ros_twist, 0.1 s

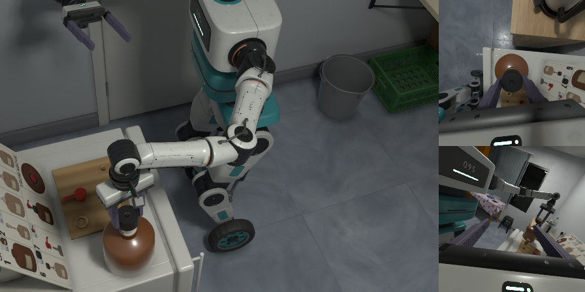R 415 -40 273, -41 91 -7, 86 41 30, 128. L 487 544 223, 0 0 -100, 95 30 0, 57. Base. Camera 611 1289 1522, -26 -55 -79, -95 30 10

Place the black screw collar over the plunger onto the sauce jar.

right_twist: {linear: {x: 0.000, y: 0.000, z: 0.000}, angular: {x: 0.00, y: 0.00, z: 0.00}}
right_gripper: {position: 0.128}
left_twist: {linear: {x: -0.004, y: -0.002, z: -0.082}, angular: {x: 0.00, y: 0.00, z: 0.00}}
left_gripper: {position: 0.051}
cmd_vel: {linear: {x: 0.000, y: 0.000}, angular: {z: 0.00}}
